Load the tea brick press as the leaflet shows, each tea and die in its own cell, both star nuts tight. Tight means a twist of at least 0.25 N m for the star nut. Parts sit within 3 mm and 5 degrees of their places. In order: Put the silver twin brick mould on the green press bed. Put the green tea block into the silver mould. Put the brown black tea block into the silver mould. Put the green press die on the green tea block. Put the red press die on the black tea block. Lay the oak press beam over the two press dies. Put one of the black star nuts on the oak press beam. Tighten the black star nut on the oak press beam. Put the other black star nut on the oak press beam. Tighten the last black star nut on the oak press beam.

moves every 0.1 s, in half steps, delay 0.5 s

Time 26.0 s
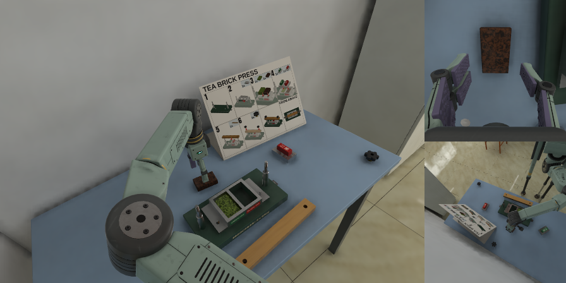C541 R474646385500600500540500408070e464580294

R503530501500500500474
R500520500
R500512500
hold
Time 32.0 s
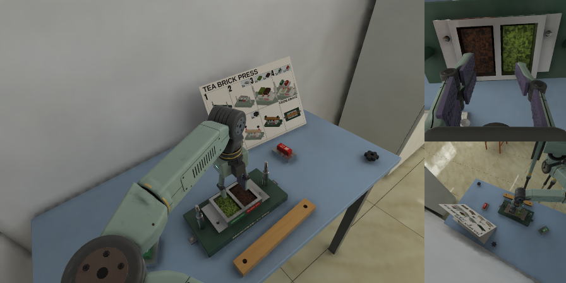C541 R498639359500600501413500451052e457580278

R407500449500522500500e490518440
R411502444498522501500e492520442
R415504436499522503500
R421504434501520502500
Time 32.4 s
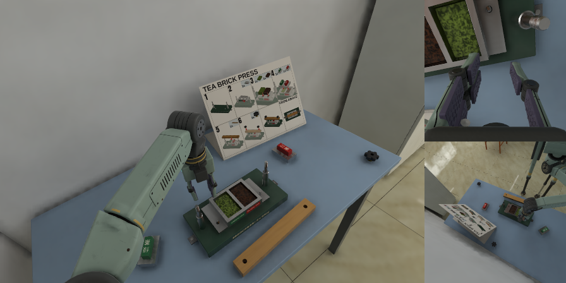C541 R476638355501600500406501466042e454583267

R427508433500520500500
R437512438498518501500
R457514457498512501500
R476514476500508500500
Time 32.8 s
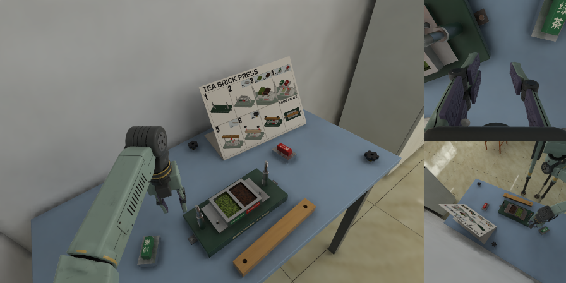C541 R455638344501600500402501482042e452587254

R491508490
hold
R500500500
hold
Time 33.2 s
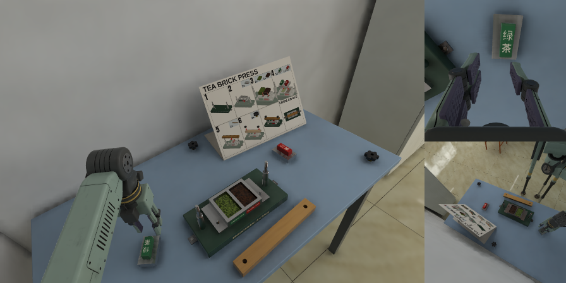C541 R440640330500600500400501496042e452590241

R500502500
R501510496
R501520491
R501532489
R501542491
